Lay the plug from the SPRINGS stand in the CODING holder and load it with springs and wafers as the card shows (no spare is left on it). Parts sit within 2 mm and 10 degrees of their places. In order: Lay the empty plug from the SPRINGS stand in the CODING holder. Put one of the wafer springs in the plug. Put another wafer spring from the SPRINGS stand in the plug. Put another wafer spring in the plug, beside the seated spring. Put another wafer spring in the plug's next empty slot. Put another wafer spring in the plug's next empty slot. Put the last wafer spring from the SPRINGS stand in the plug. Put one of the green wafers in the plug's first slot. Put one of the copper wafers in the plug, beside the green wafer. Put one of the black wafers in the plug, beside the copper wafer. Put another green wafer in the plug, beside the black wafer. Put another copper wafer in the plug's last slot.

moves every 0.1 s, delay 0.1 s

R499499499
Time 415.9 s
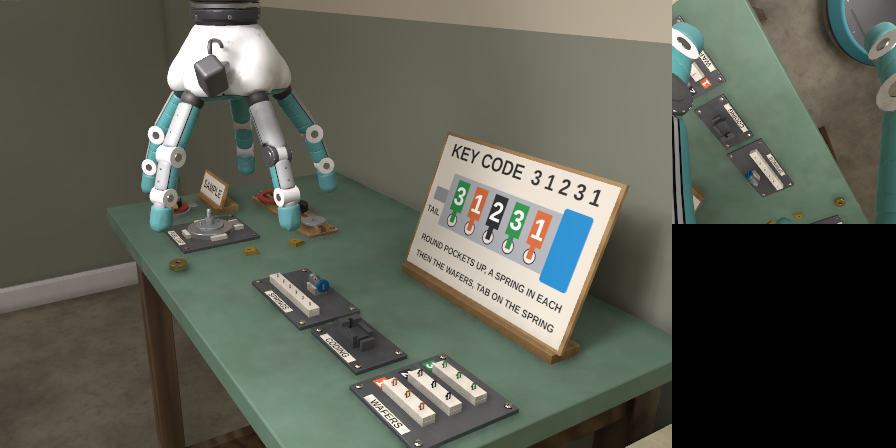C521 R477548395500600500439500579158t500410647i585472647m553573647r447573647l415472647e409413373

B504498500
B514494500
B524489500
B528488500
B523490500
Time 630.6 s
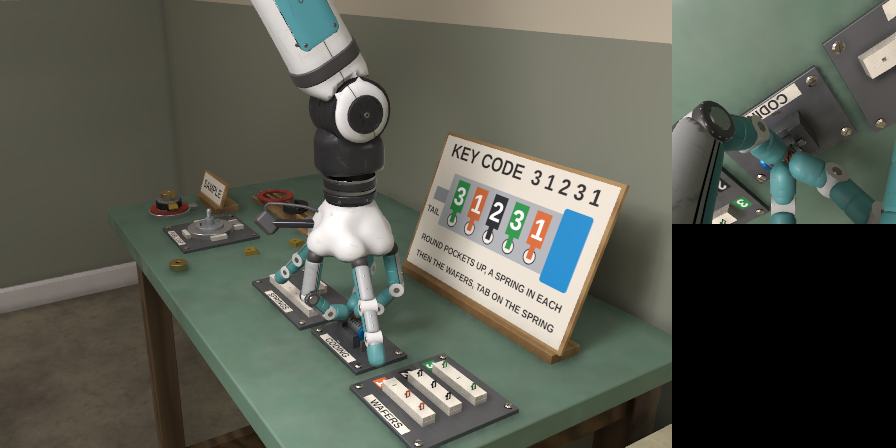C521 R504597424501600500586499551007t500489632i613463629m507509633r493509633l387463629e450452398

R499501499
R499501499
R499502499
R499502499
R498501499
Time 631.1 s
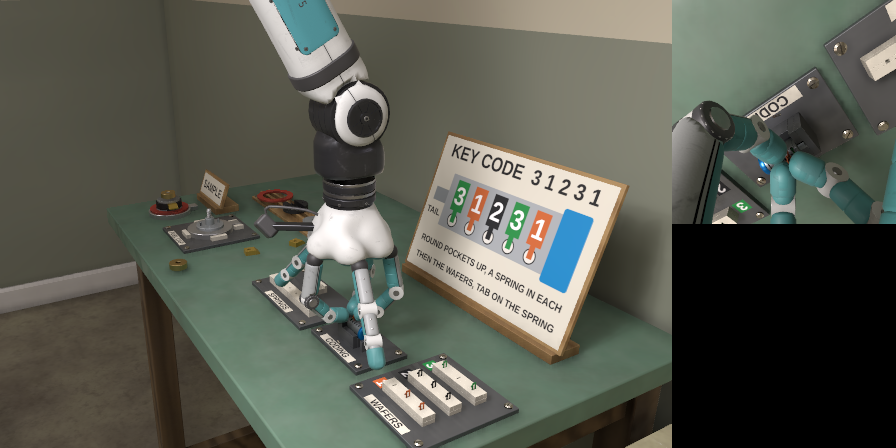C521 R504599424501600500586499551007t500489632i613463629m507509633r493509633l387463629e451452398

R498500498
hold
hold
R499499499
hold
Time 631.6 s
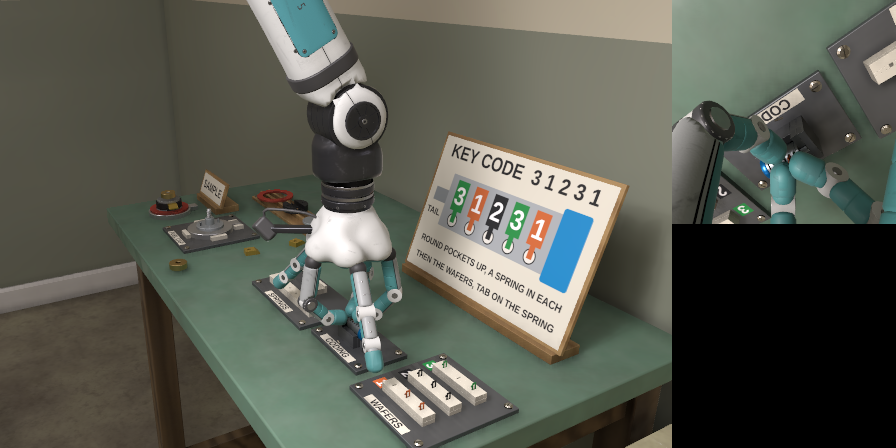C521 R504599424501600500586499551007t500489632i613463629m507509633r493509633l387463629e451452398

hold
hold
Rt500496500m502503500r499503500
Rt500494500m503505500r497505500
hold
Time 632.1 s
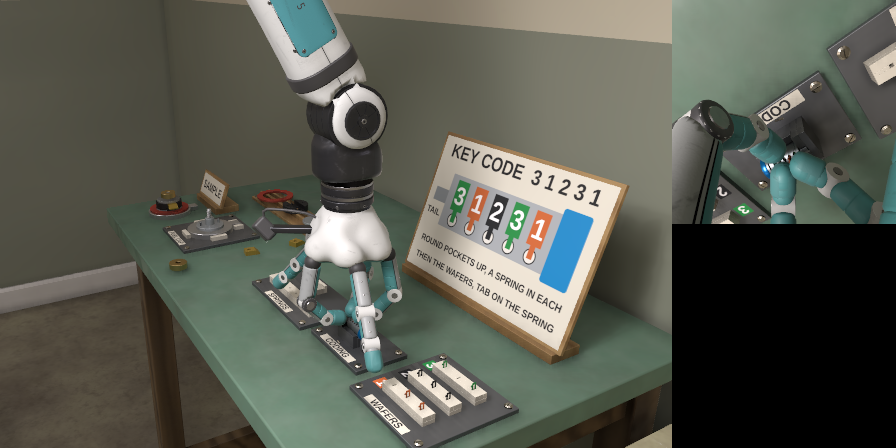C521 R504599424501600500586499551010t500487632i613463629m508510633r492510633l387463629e451452398

hold
hold
hold
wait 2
R501498500497500506500
R502496502494500510500
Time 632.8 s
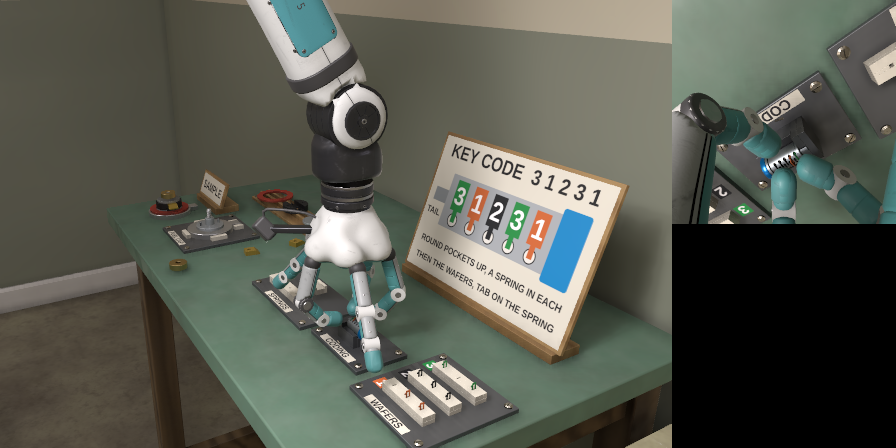C521 R503599424500600500586500551018t500483632i613463629m510514633r490514633l387463629e451452398

R502497507495500508500
R500498509
R499500506
R499501502
R499501499
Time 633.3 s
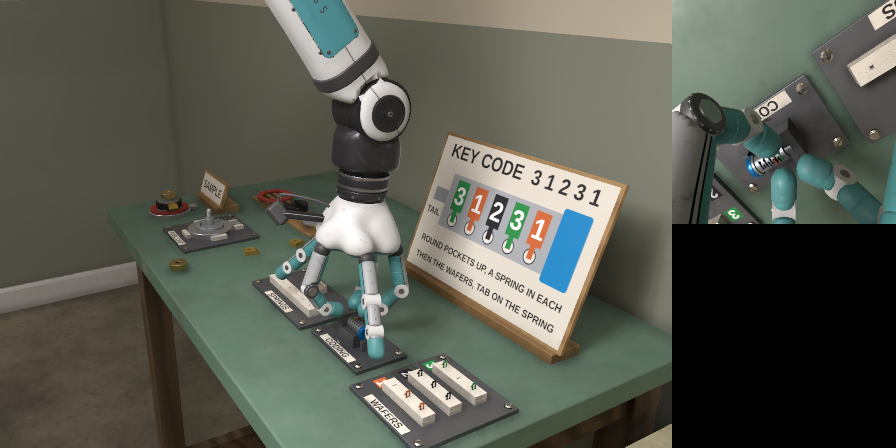C521 R504598427491599494586511551018t500483632i613463629m510514633r490514633l387463629e452457401

R498500498
R497500497
hold
R497499498
R497499497
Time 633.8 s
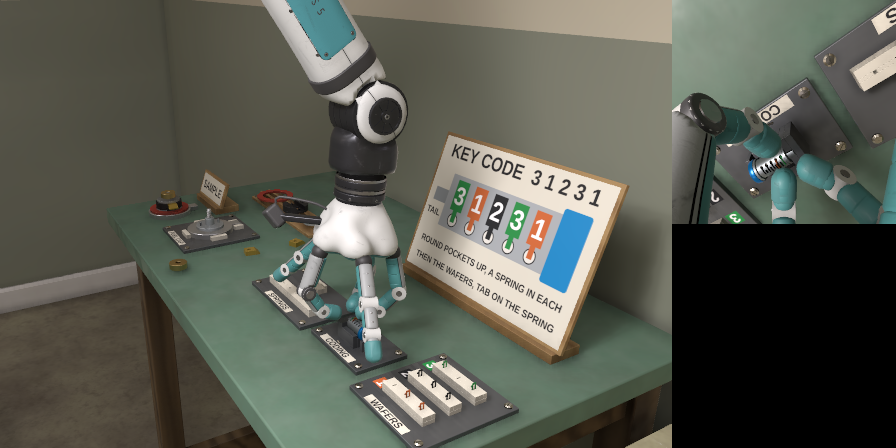C521 R503599426491599494586511551018t500483632i613463629m510514633r490514633l387463629e452457400

R497499498
hold
R500498500
R502497500
R503496497
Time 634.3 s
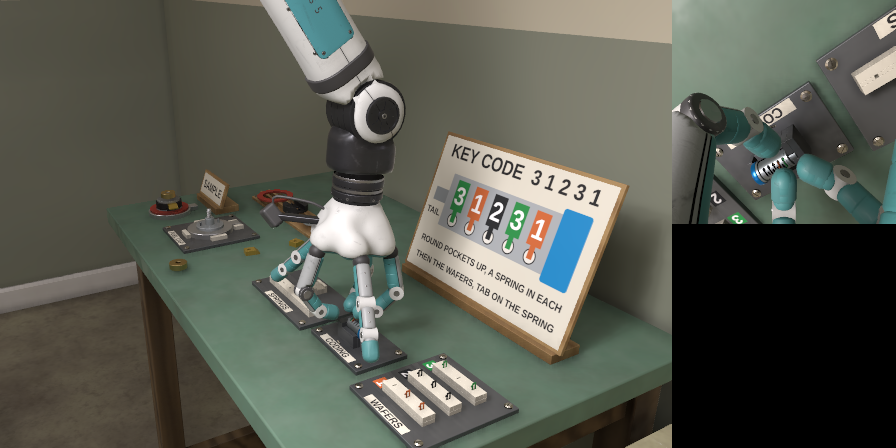C521 R503598426491599494586511551018t500483632i613463629m510514633r490514633l387463629e451456400

R503497495
R502498496
hold
hold
R500497500
R501496501
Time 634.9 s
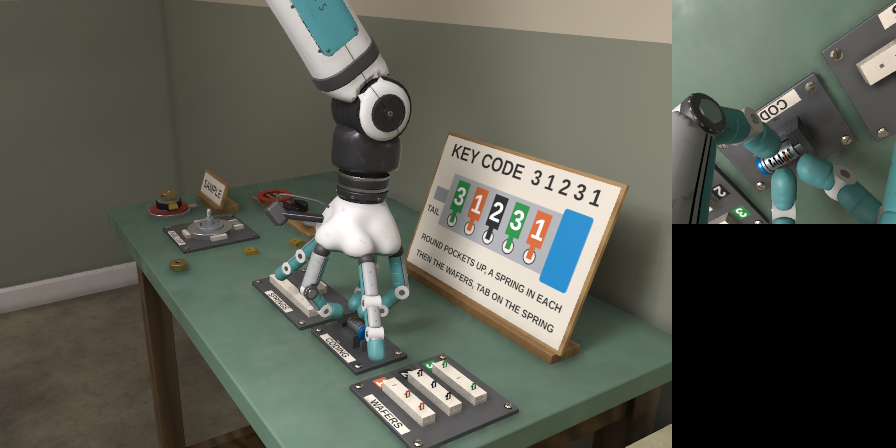C521 R504598425491599494586511550018t500483632i613463629m510514633r490514633l387463629e452456400

R500499503
R499503505
R499504504
R499503501
R498501498
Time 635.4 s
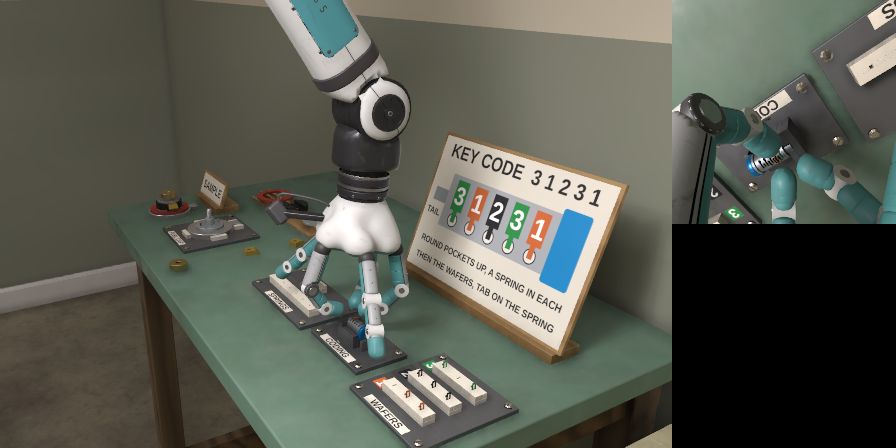C521 R504598427491599494586511551018t500483632i613463629m510514633r490514633l387463629e452457401

R498500497
R498499498
R497499498
R496499498
R496499497
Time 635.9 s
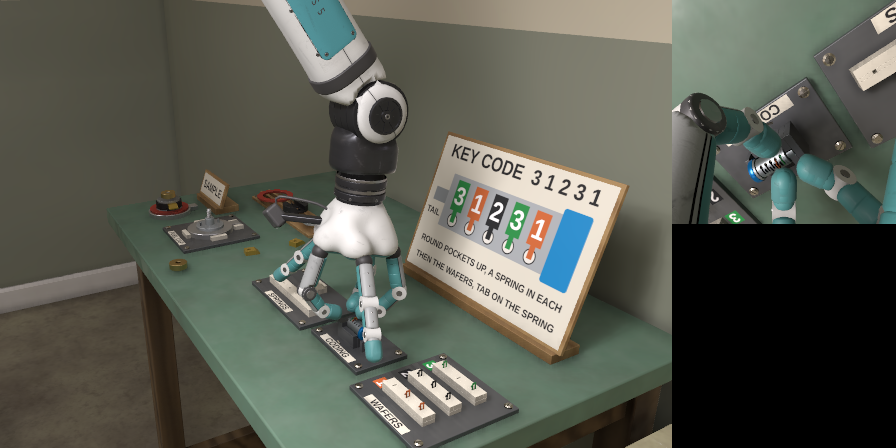C521 R503599426491599494586511551018t500483632i613463629m510514633r490514633l387463629e452457401

hold
hold
R501498500
R502497500
R503497498
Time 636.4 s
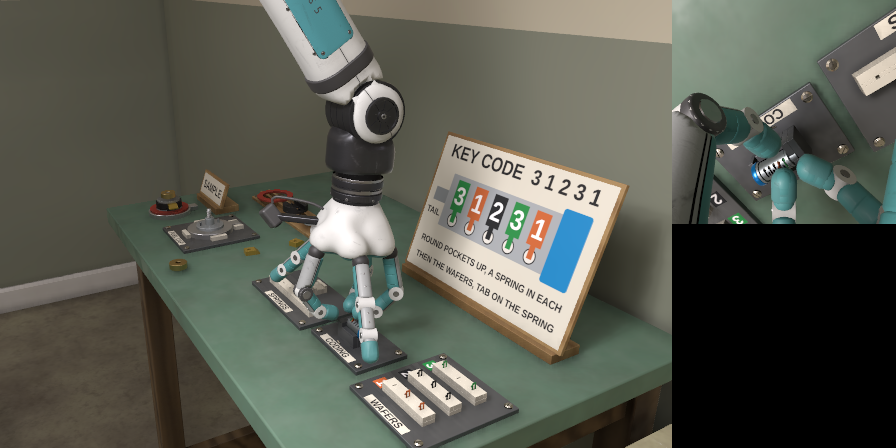C521 R502598426491599494586511551018t500483632i613463629m510514633r490514633l387463629e451456400

R503497495
hold
hold
hold
R501497500
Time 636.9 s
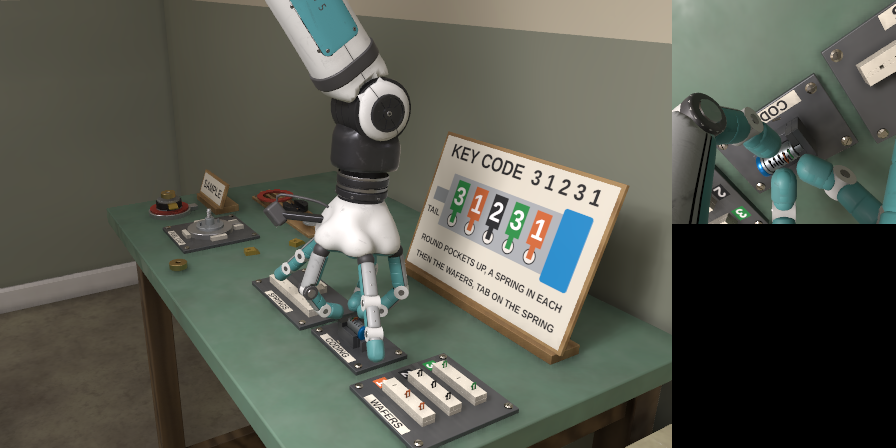C521 R504598425491599494586511550018t500483632i613463629m510514633r490514633l387463629e452456400

R501496501
R501499503
R500503505
R499504503
R499503500
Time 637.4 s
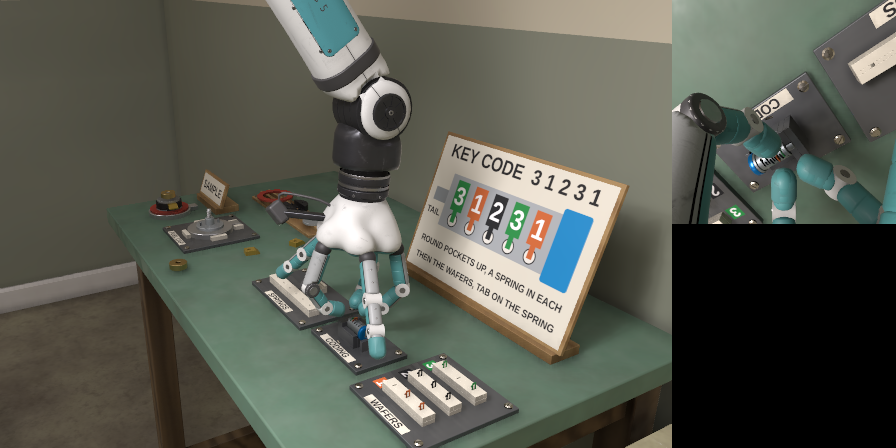C521 R504598427491599494586511551018t500483632i613463629m510514633r490514633l387463629e452457400

R498501498
R497500498
R497499498
R497499498
R497499497
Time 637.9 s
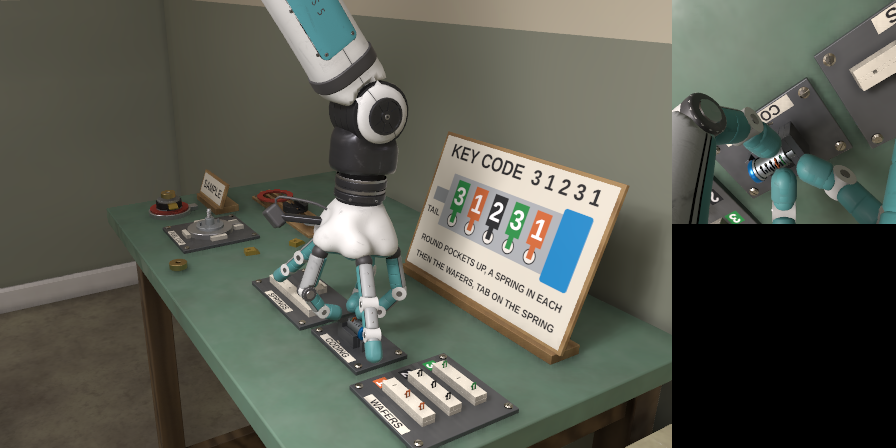C521 R503599426491599494586511551018t500483632i613463629m510514633r490514633l387463629e452457401

R496499497
hold
hold
R500498500
R501497500r502498498
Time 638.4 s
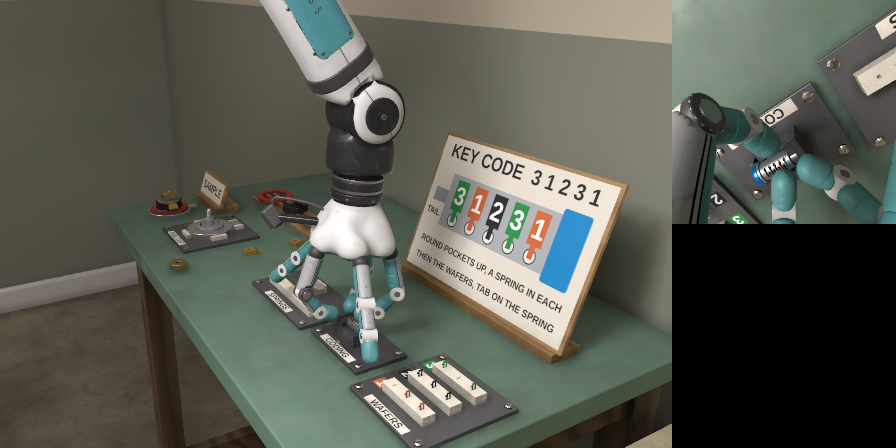C521 R502599426491599494586511551020t500483632i613463629m510514633r489516634l387463629e451456400

R503496498r502497498
R504497496r501499499
R503498496
hold
hold
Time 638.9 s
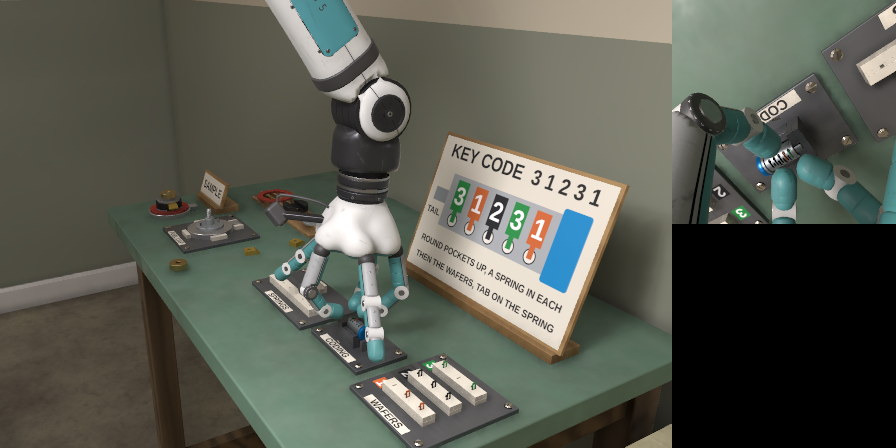C521 R504598425491599494586511550018t500483632i613463629m510514633r490514632l387463629e452456400

hold
R500497499
R501495496
R505495490
R511497484
R519498473
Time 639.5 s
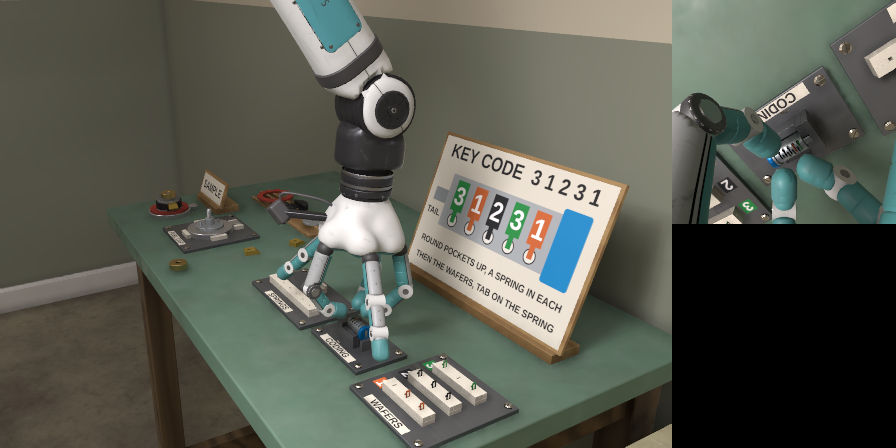C521 R505596422491599494586511551018t500483632i613463629m510514633r490514632l387463629e452455398

R525499464
R528501459
R527503460
R520507470
R512511481
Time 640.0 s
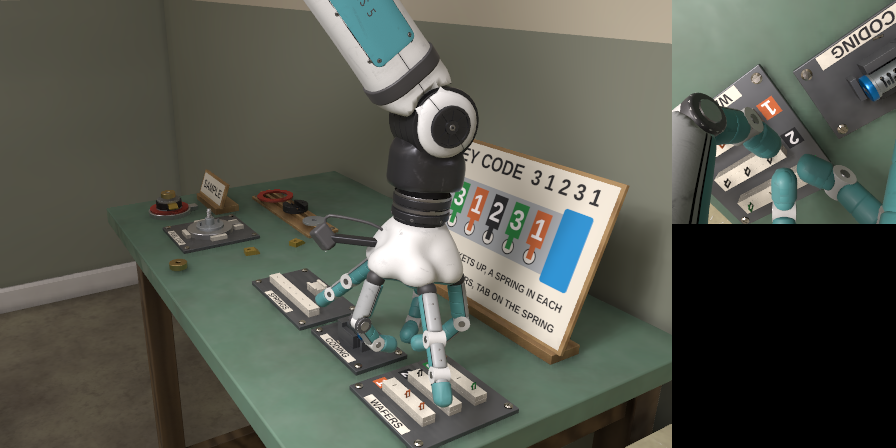C521 R519597404491599495586511550018t500483632i613463629m510514633r490514632l387463629e458460388

R505511492
R501508498
R499505500
R499503500
R499501500
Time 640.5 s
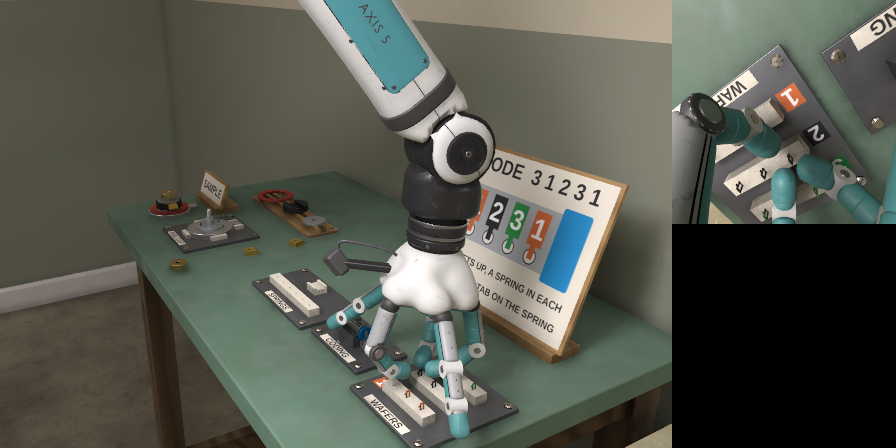C521 R522602400491599494586511551018t500483632i613463629m510514633r490514632l387463629e460465385

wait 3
Rt500501501m499498500r500499501
Rt500505501m497496500r502496501
Rt500505500m497496500
Rt500501499m499499499r501499499
Rt500504497i498501501m498496497r503497497l501501501
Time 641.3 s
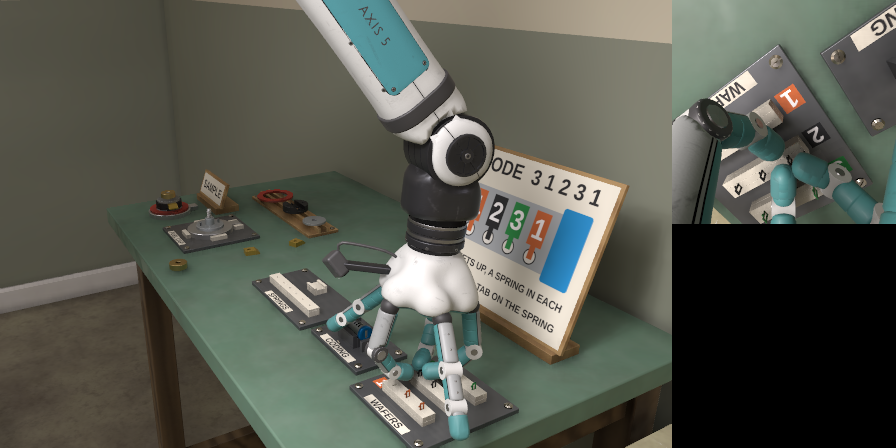C521 R521603401491599494586511551010t500487633i613463629m508511633r492511633l387463629e460465386

Rt500502500i499500500m499498500r502499500l500501500
Rt500503499i499500500m499498499r502498499l501500501
Rt500504497i497501503m497497497r503496497l504501504
Rt500500501i501500500m499500501r501499500l499499499
hold
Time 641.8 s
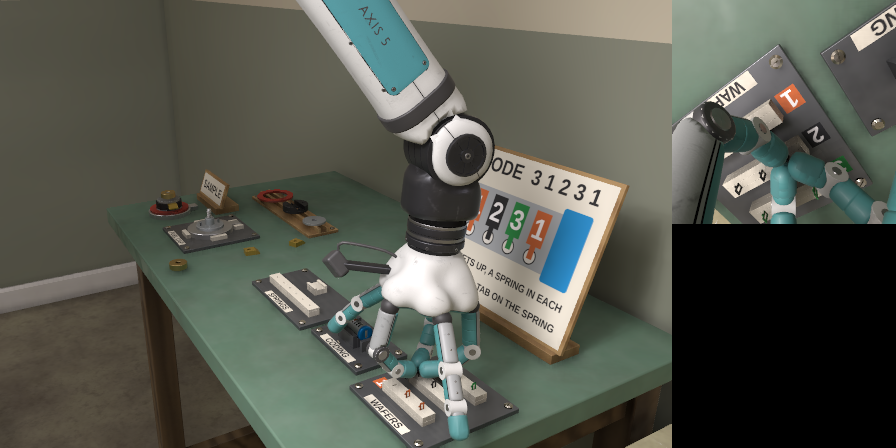C521 R522603401491599494586511551004t500491630i611464631m507508631r494508631l389464631e460465386

Ri502499498l498499498
Ri501500499m500502502r500501501
Rm500502501
Ri502499498
hold
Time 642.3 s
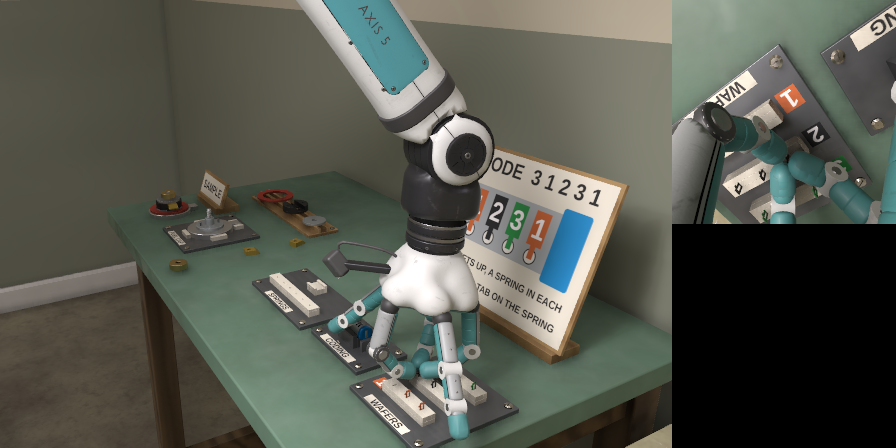C521 R521602401491599494586511551006t500489633i611464631m507509633r493509633l388463629e460465386

Ri502499498r501501500
R499500500
hold
Rm499500500
hold
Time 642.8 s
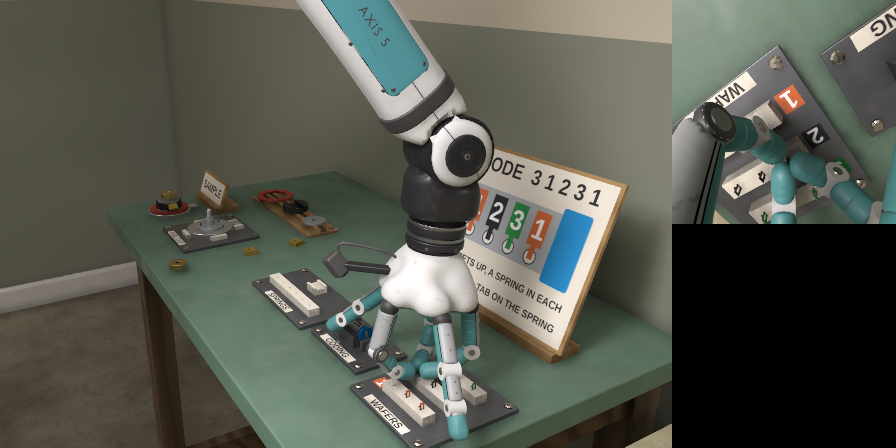C521 R521603401491599494586511551007t500489633i613463629m507510633r493509633l388463629e460465386

hold
R499497499m498500499
R499493499
R499488500r501500499
R496485503501500499500m500499500
R488484514501500498500
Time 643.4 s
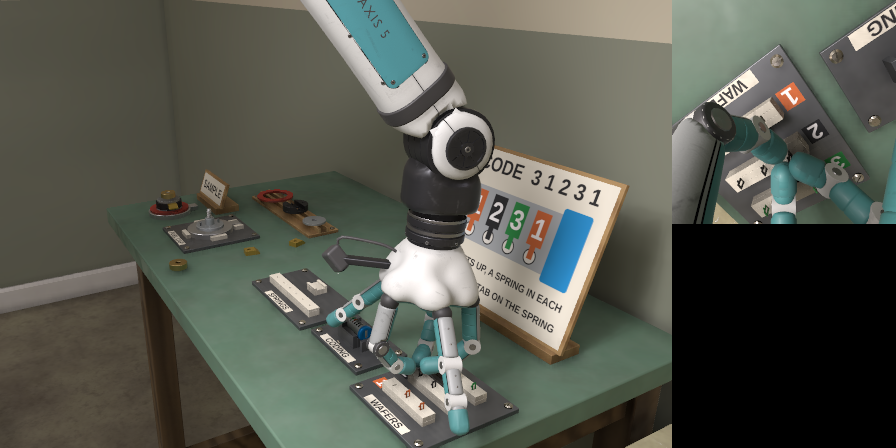C521 R521600401491599494586511551007t500489633i613463629m506510633r493509633l388463629e460463385

R479486526501500498500
R473492535502500497500m500500499
R471497537503500496500
R475499531503500496500
R481499523502500496500r500500501
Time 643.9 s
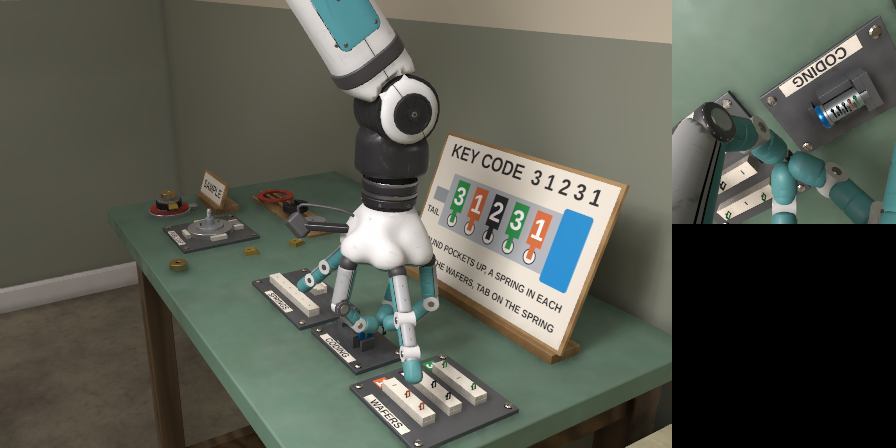C521 R511595415496600497586505551006t500489633i613463629m507509633r494509632l388463629e454453393

R487500515502500497500
R492500509502500498500
R496501504
R498502501r499500500
R499501500
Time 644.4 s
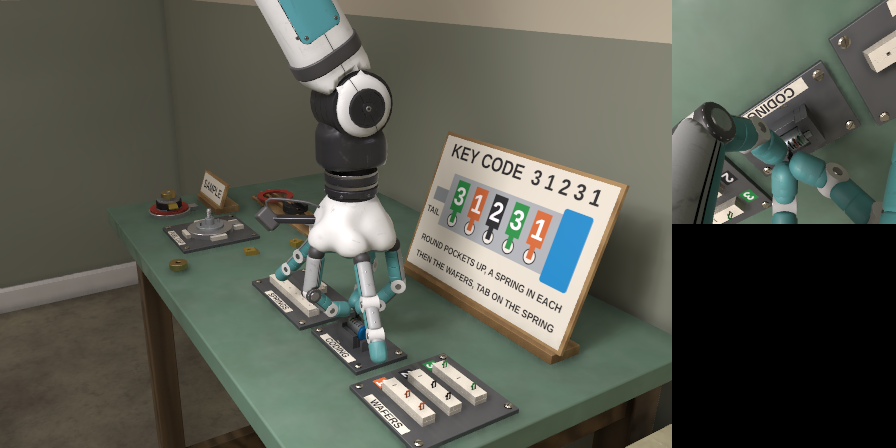C521 R505596423501600500586499551006t500489633i613463629m507509633r494509632l388463629e450450397

hold
hold
hold
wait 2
R500499499
hold
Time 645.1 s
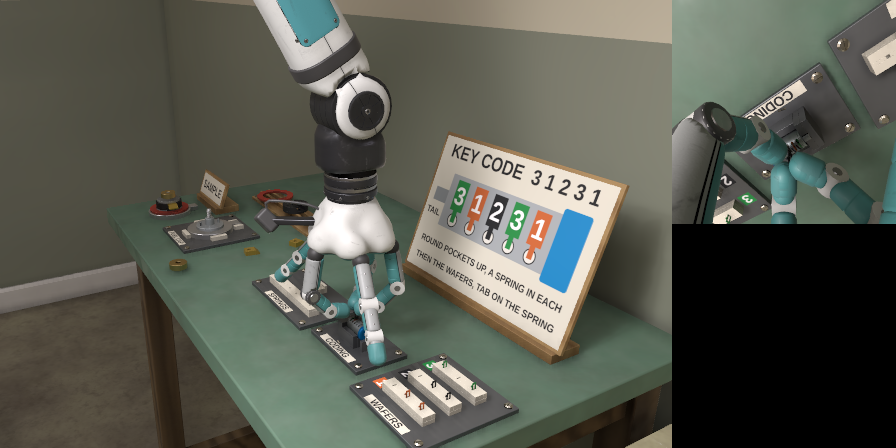C521 R505596423501600501586499551006t500489633i613463629m507509632r494509632l388463629e450451397

hold
R499500499
R499502499
R500503499
R500503500
hold
R498501500
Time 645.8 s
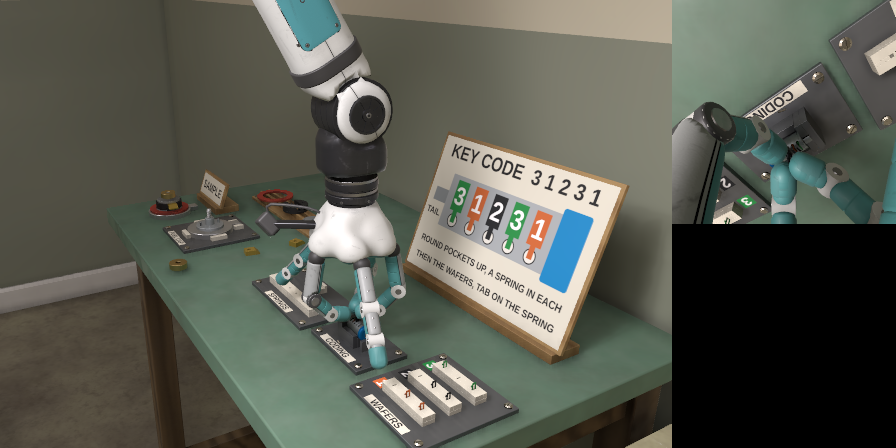C521 R505597423501600501586499551006t500489633i613463629m507509632r493509632l388463629e451452397

R498500500m499500501
hold
R499499500r501501501
R499499500
Rr501500500
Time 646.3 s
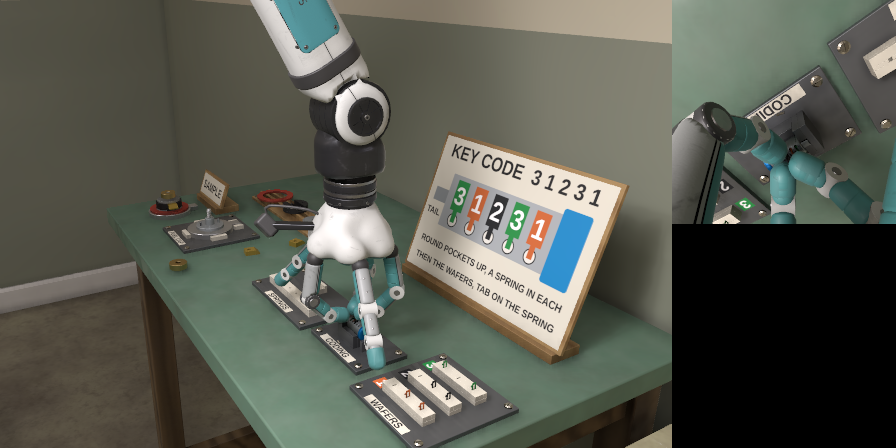C521 R504598424501600501586499551006t500489633i613463629m507509633r493509633l388463629e451452398

R500498498m500500499
R501498498
hold
R501499499
hold
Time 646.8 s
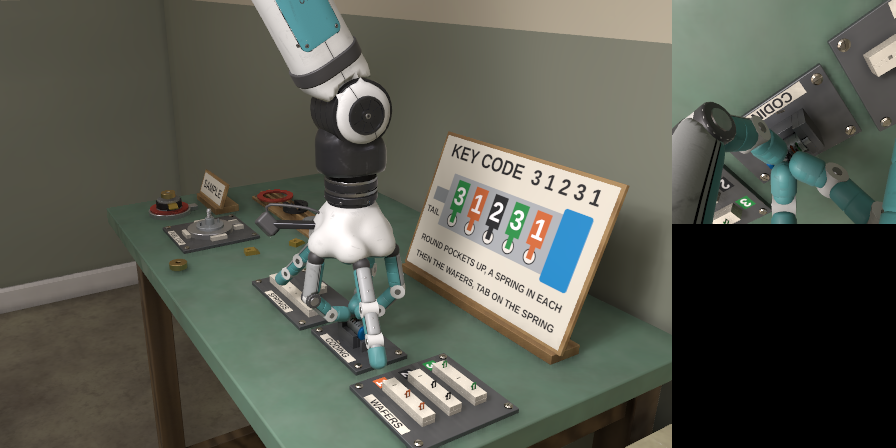C521 R505597423501600501586499551006t500489633i613463629m507509633r493509633l388463629e451452397

hold
hold
R499500499
R499501499
R499502500
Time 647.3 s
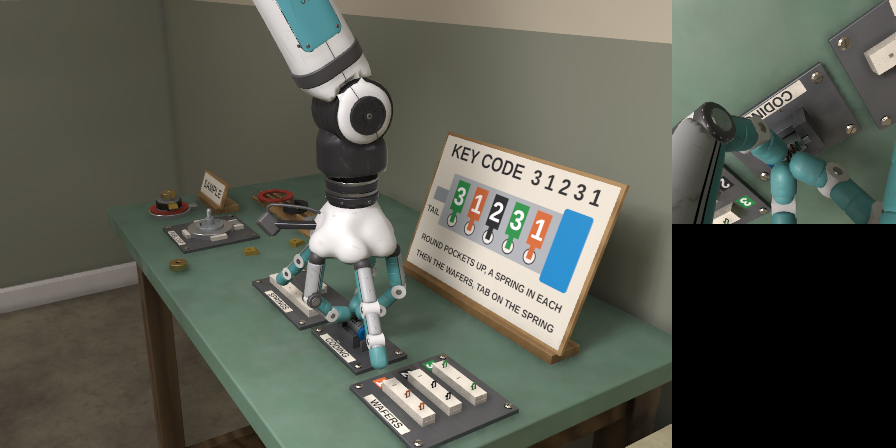C521 R505597423501600501586499551007t500489633i613463629m507509633r493509633l388463629e451452397

R500501500
R499501499
R498501498
R498501498
R498500498
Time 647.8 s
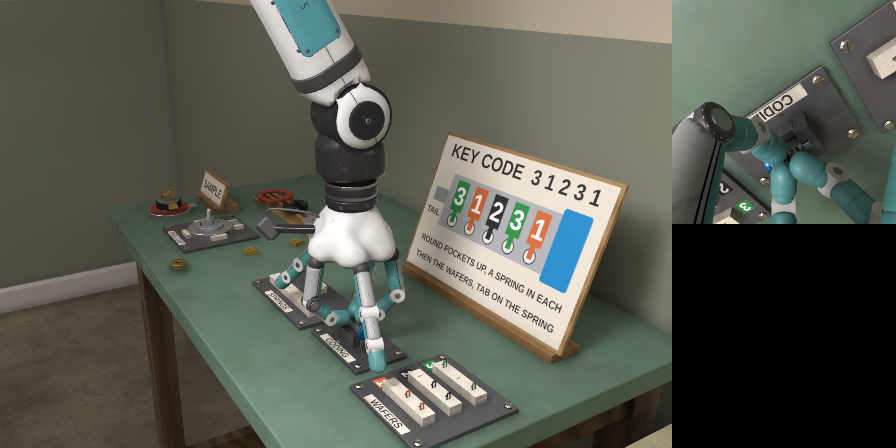C521 R504599423501600501586499551007t500489633i613463629m507509633r493509633l388463629e451453398

hold
hold
hold
Rt500498500m500501500r499501500
Rt500494500m502504500r497504500
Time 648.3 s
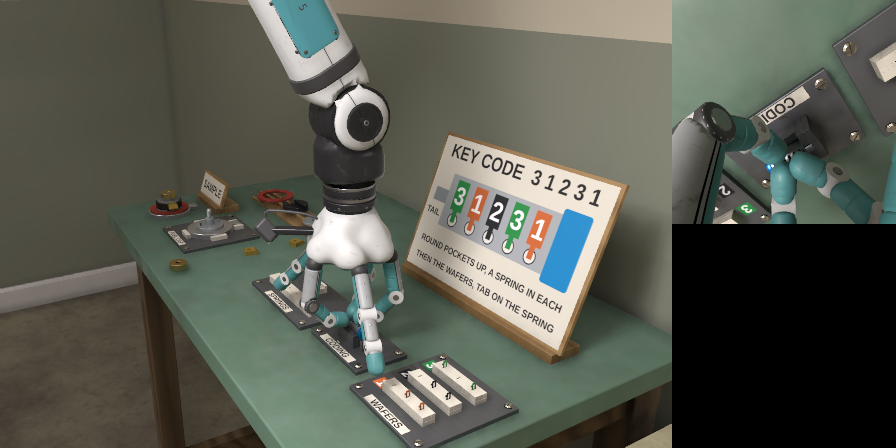C521 R504599423501600501586499551007t500489633i613463629m507509633r493509633l388463629e451452397

Rt500494500m503504500r497505500
hold
Rt500498500
hold
hold
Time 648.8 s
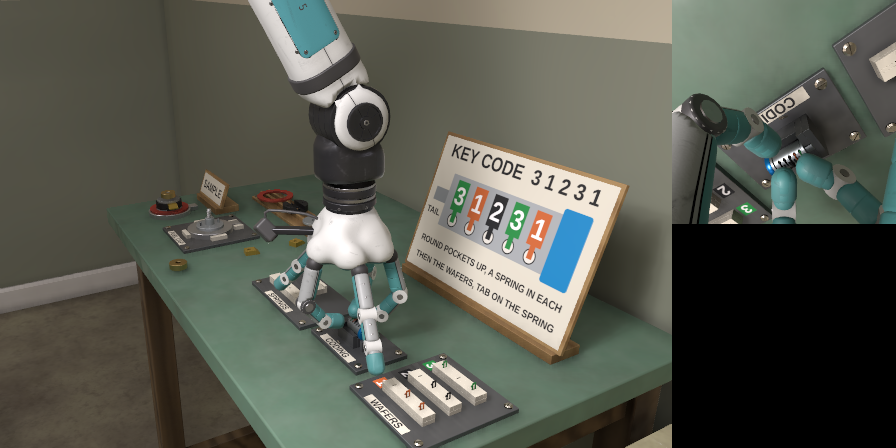C521 R504599423501600501586499551018t500483633i613463629m510514633r490514633l388463629e451452397

hold
R501498500497500505500
R502496502494500510500
R502496507495500508500
R501498509
R499500506
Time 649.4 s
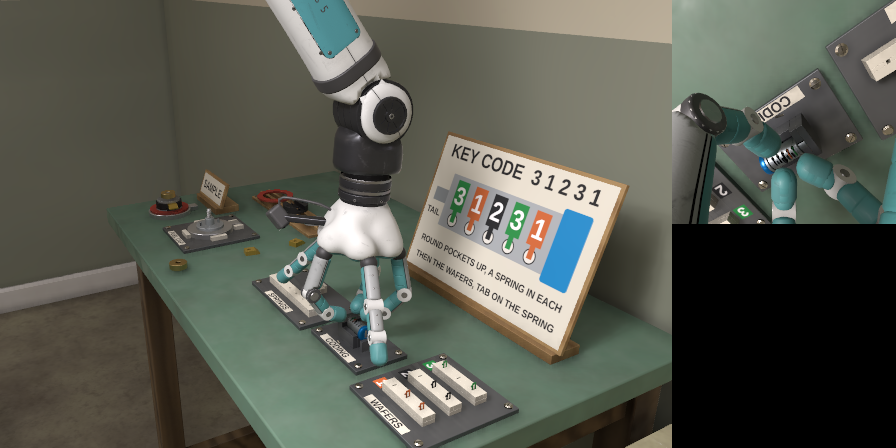C521 R505598425491599494586511550018t500483633i613463629m510514633r490514633l388463629e452457399

R499502502
R498501499
R498500498
R497499498
R497499498
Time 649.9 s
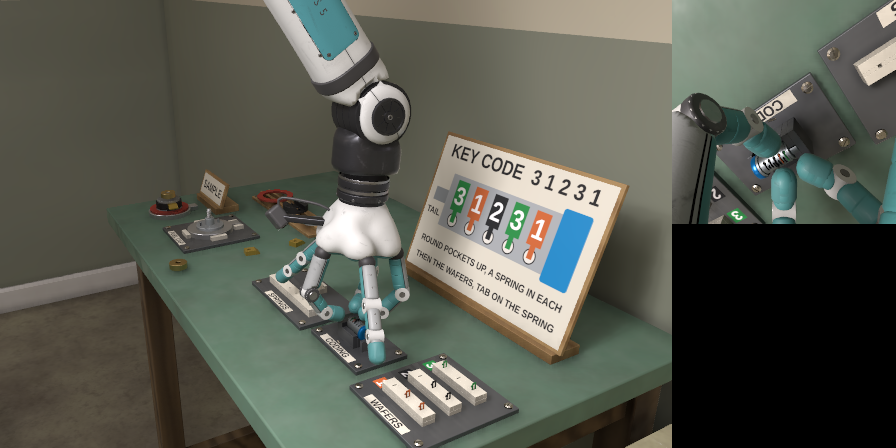C521 R504599426491599494586510550018t500483633i613463629m510514633r490514633l388463629e452457400

R497499498
R497499497
hold
hold
R500498500
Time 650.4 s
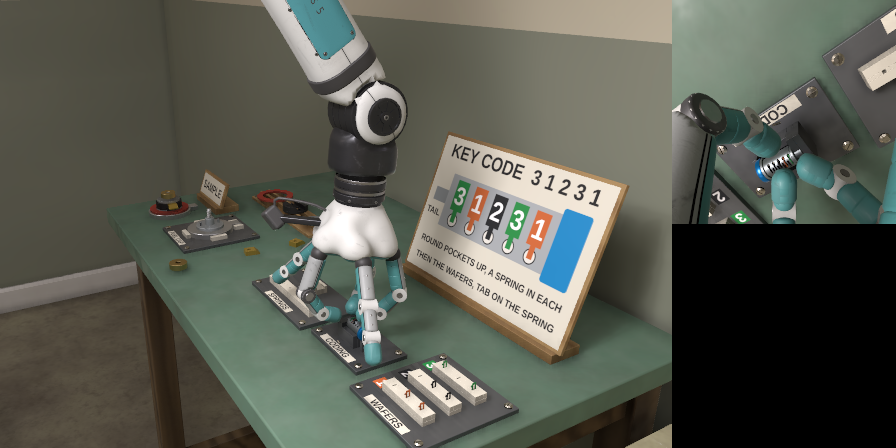C521 R503599425491599494586510550019t500483633i613463629m510514633r489515633l388463629e452456400

R501497500r501499499
R502496498
R503497495
R502498496
hold
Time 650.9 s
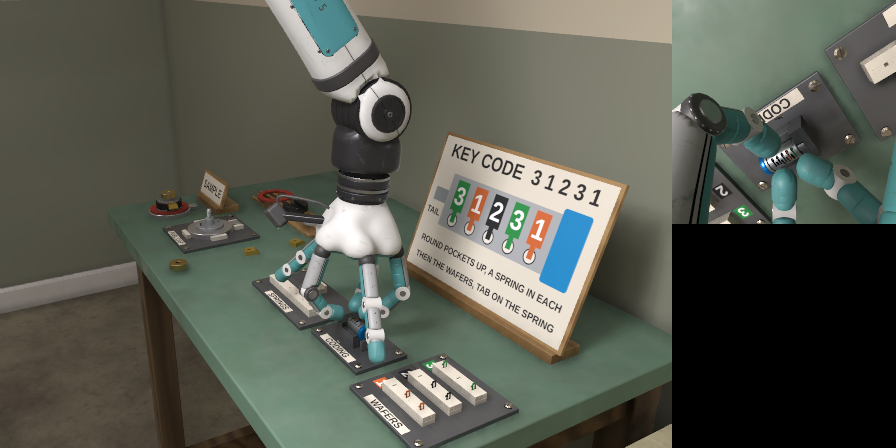C521 R504598424491599494586510550018t500483633i613463629m510514633r490514632l388463629e452456399

hold
R500497499
R502495497
R505496493
R510497489
R518498481
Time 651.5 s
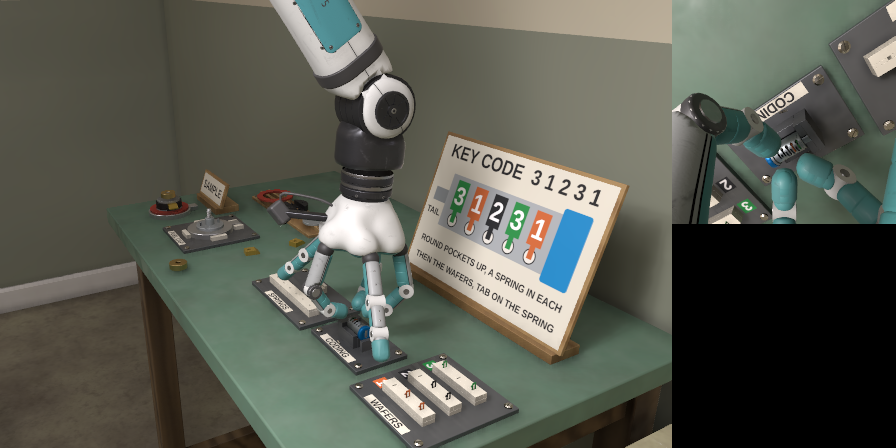C521 R505597423491599494586510551018t500483633i613463629m510514633r490514632l388463629e452456398

R525498475
R530499469
R533499467
R533500466
R532501467
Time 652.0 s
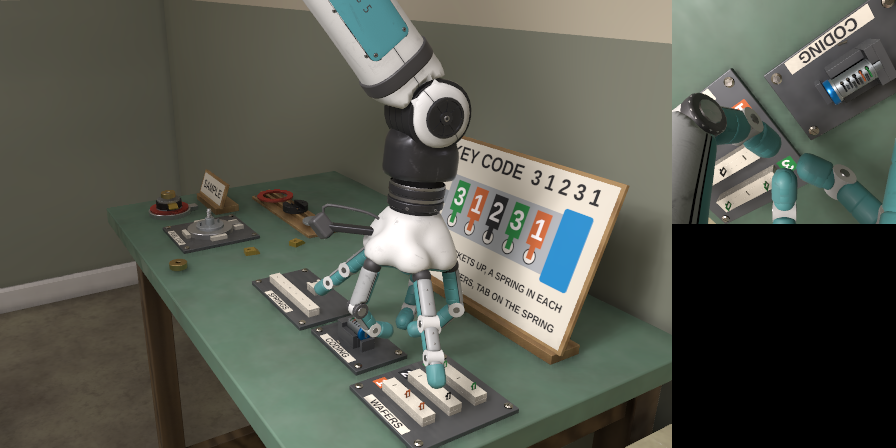C521 R519596410491599495586511550018t500483633i613463629m510514633r490514632l388463629e458461390

R530502469
R526504473
R517508482
R508511492
R502510498
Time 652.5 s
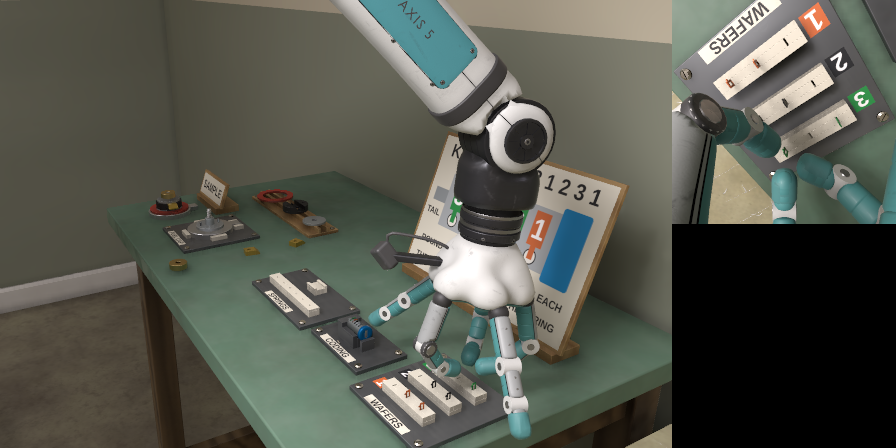C521 R534599395491599495586511550018t500483633i613463629m510514633r490514632l388463629e463471381

R500507500
R498504500
hold
R499500500
hold
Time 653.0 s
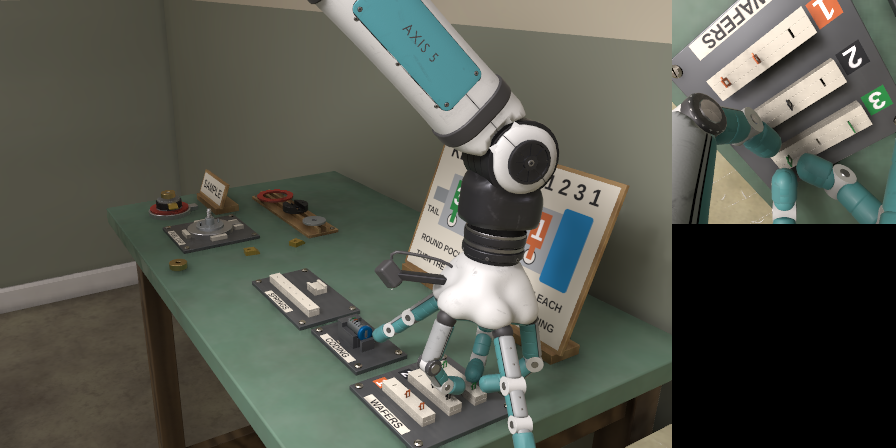C521 R535603394491599494586510550018t500483633i613463629m510514633r490514632l388463629e464475381

hold
hold
hold
hold
R498499500
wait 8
Rm499500500
Rt500504500m497497500r502497500
Rt500505500m497496500r503496500
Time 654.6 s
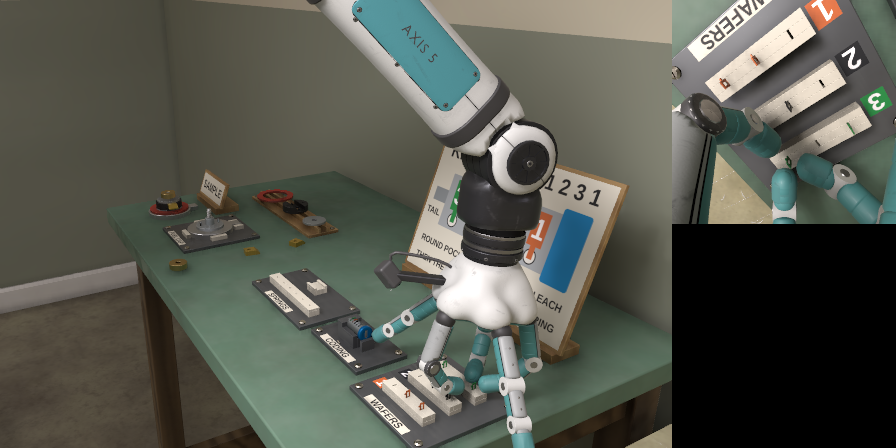C521 R535603395491599494586510550018t500483633i613463629m510514633r490514632l388463629e464475381

Rt500505500m497496500
Rt500502499i499500500m499498499r501498499
Rt500506496i497501503m497495496r503495497l502501502
Rt500508493i494502505m495493493r505493494l506502505
Rt500506495i494502505m496495495r504494495l507503506
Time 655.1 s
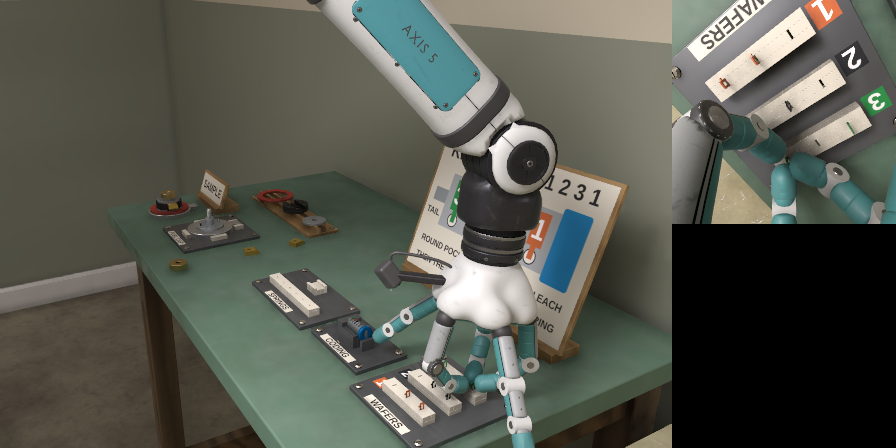C521 R535603395491599494586510550008t500489632i612463630m507509632r493511632l388463630e464475381

Rt500503499i494502505m496497498r504495496l506502505
Rt500495505i505499496m500504503r501500501l495498495
hold
Rm501505503r501500501
R499499500m500504502
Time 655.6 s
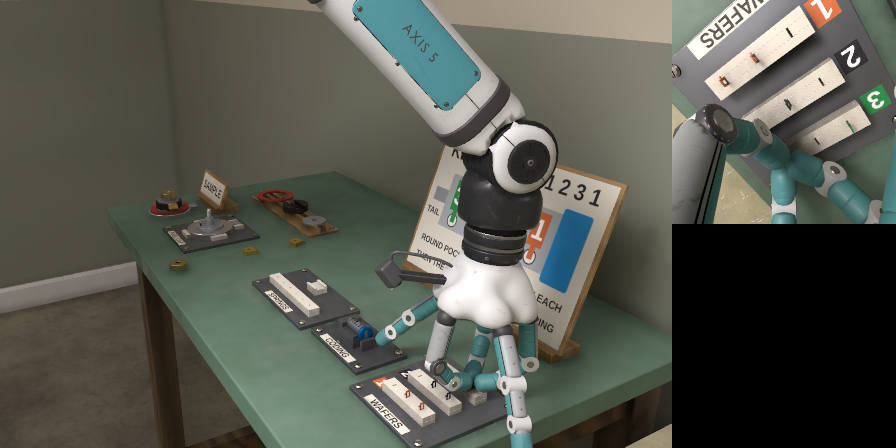C521 R535603395491599494586510550005t500490631i611464631m507508632r493510633l390464632e464475381

R499496500r501498500
R499492500r501498499
R498487500m500499499
R494484504m500498499
R483484515501500499500
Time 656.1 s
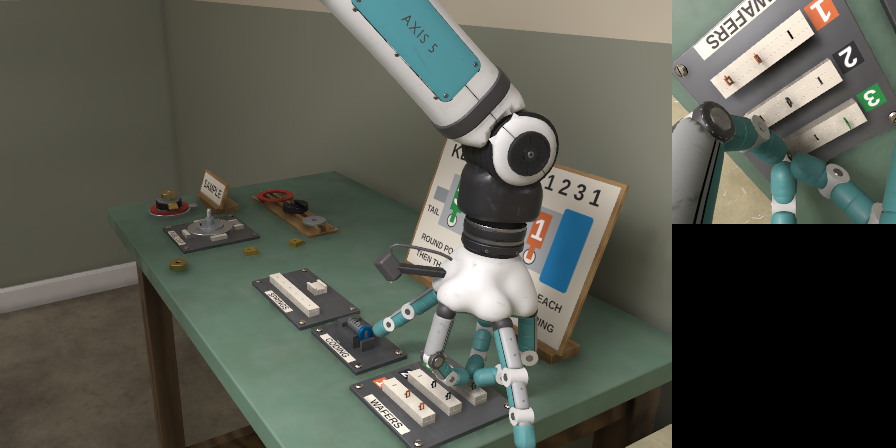C521 R535600395491599494586510550008t500489633i613464630m507511634r493509633l387463629e463472381

R472487525501500498500
R465492531502500497500
R462497534502500497500
R462499534502500497500
R464499532502500497500
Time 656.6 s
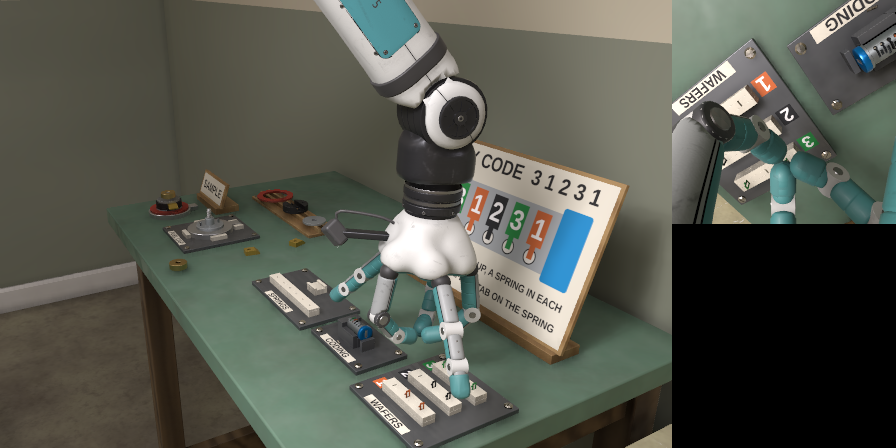C521 R520595408495600497586506551007t500489633i613464630m507510633r493509633l387463629e457458388

R470499526502500497500
R477500519502500497500
R484500513502500498500
R490500508502500499500
R495501503
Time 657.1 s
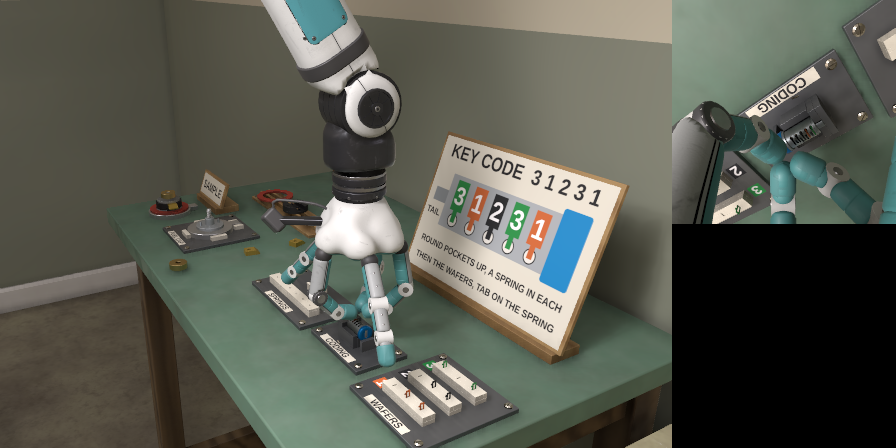C521 R506595421501600500586499551007t500489633i613464630m507510633r493509633l387463629e451450396

R498502501
hold
hold
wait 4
R500499498
hold
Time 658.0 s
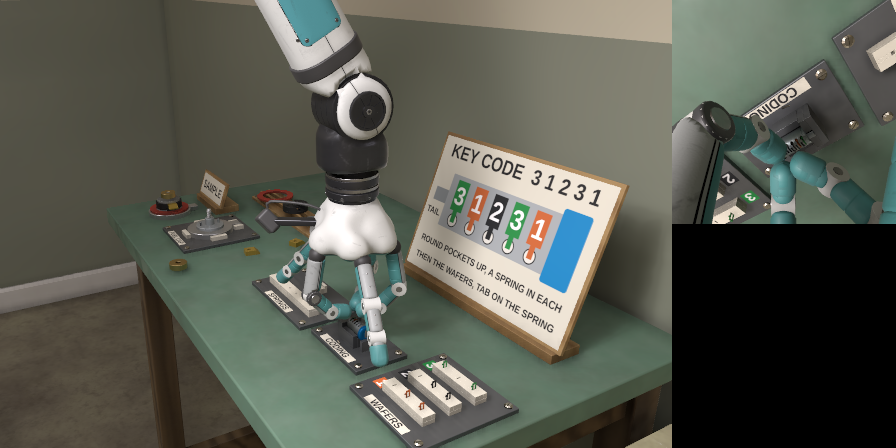C521 R505596422501600501586499551007t500489633i613464630m507510633r493509633l387463629e450450396

hold
Rr500501500
R501499498t500496500m501502500r498504500
R504499495t500494500m503504500r497505500
R509500491
